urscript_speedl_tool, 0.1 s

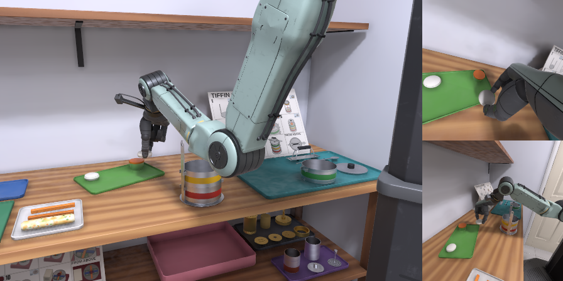R -206 319 1054, -17 99 1, 5 0 100, 22, tips 20 27 148, 20 84 150, 8 53 81, -14 50 71. Base. Camera 433, 0 26 97, 100 -1 0

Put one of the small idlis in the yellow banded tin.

speedl(in_tool([-0.141, -0.100, -0.177, 0.07, -0.03, -0.50]), a=5)
rq_move(238)
set_thumb([0.000, 0.000, 0.000])
set_index([0.000, 0.000, 0.000])
set_middle([0.000, 0.000, 0.000])
set_ring([0.000, 0.000, 0.000])
set_base([0.000, 0.000, 0.00])
